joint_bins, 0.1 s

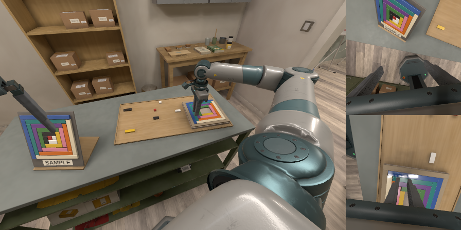R joints 65 83 -68 115 -94 88 -30, 459 -514 930, 0 0 -100, 88 -47 0, 23. L joints 115 33 -87 112 -64 98 -99, 494 123 1183, 0 0 -100, 0 -100 0, 128. Torso joints 712. Base. Head -40 44. Camera 118 -54 1441, 55 -46 -69, -64 -77 0

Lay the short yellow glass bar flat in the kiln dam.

132 118 126 129 127 132 138 47 128 128 128 128 128 128 128 255 128 128 128 128 128 128
